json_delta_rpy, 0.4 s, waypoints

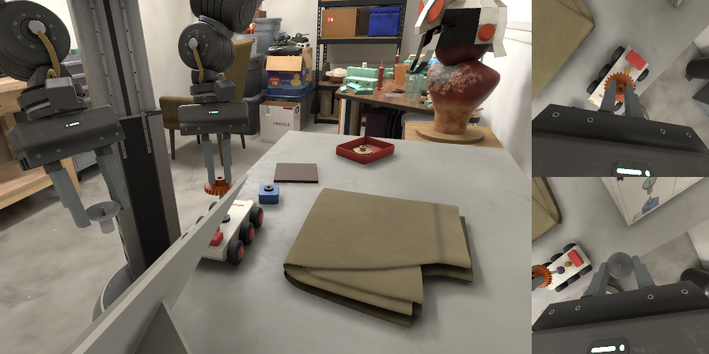R 653 -191 160, 33 12 -94, 32 -95 0, 42. L 596 1 131, 28 -13 -95, -40 -92 0, 16. Base. Camera 1083 -216 373, -76 49 -42, 55 84 -3

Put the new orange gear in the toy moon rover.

{"right": {"position": {"x": 0.4, "y": -0.2, "z": -0.5}, "grip": 0.29}, "left": {"position": {"x": 0.6, "y": -0.2, "z": -5.2}, "grip": 0.00}, "base": {"forward": -0.3, "left": 0.0, "turn_left": 0.0}}
